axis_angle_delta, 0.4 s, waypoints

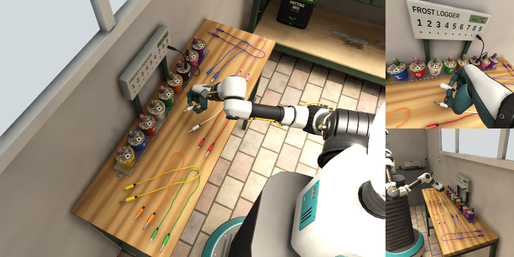R 446 -361 133, 28 32 -91, 75 -67 -1, 0, tips 17 35 106, 19 55 108, 6 45 62, -11 43 56, -22 42 50. Base. Camera 249 241 1064, 16 -48 -86, -95 -30 -1

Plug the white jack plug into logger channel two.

position: 2.1 1.1 3.6; rotation: -0.01 0.02 -1.00 25.0; gripper: 0.0; thumb: 0.3 2.1 -1.3; index: 0.5 -2.0 -1.5; middle: 0.0 0.0 0.0; ring: 0.0 0.0 0.0; little: 0.1 -0.1 0.1
base: 0.0 0.0 0.0
